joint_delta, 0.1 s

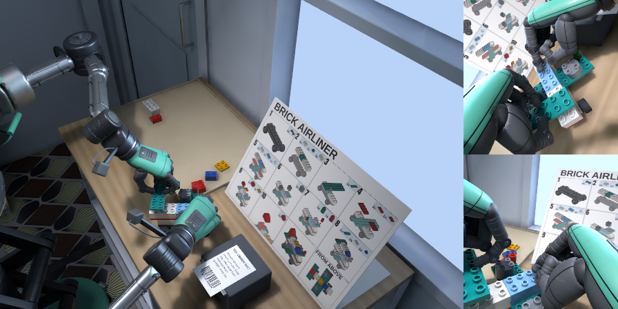R joints 62 37 -54 94 98 -34 -5, 575 31 923, -5 72 -70, 73 50 47, 0, tips 21 44 80, 17 47 124, 6 44 75, -10 40 66, -22 39 60. L joints 107 46 -91 124 59 -80 76, 487 68 931, 0 0 -100, -99 10 0, 8, tips 18 -31 106, 18 -63 108, 7 -45 63, -10 -43 56, -22 -42 51. Torso joints 188. Base. Camera 622 -628 1717, 4 72 -69, 100 -6 0

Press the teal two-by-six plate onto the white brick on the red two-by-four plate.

R503501499502497500505500t500501500i500500500m500500500r500500500l500500500 L509451483493495475564492t500490495i502510495m500500500r500500500l500500500 T499 B500500500
